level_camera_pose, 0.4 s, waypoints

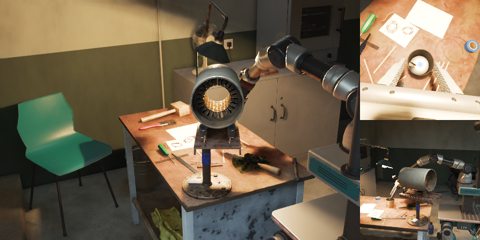R 182 739 1822, -36 86 36, 70 0 71, 79. Camera 868, -2 37 93, 100 4 0
R545685705464586536570500571079

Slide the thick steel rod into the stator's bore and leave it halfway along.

R571685690483588545592498539060
